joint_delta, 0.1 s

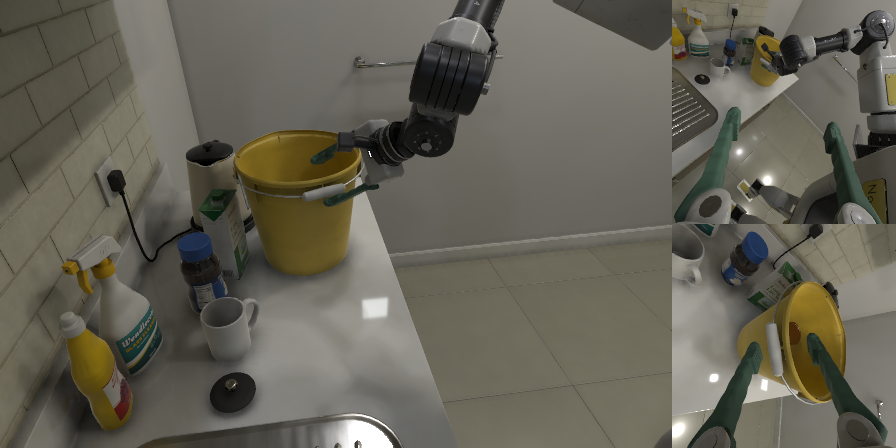R joints 130 33 -138 108 -75 -38 -44, 628 -471 271, 60 -54 -59, 20 -61 77, 68. L joints 115 37 -49 141 -66 5 -17, 341 -3 553, 26 -82 -51, -80 -48 36, 124. Torso joints 566. Camera 684 250 647, -8 -83 -55, -99 12 -4

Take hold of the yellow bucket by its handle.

R476529518472520477446500 L499501501501500501500500
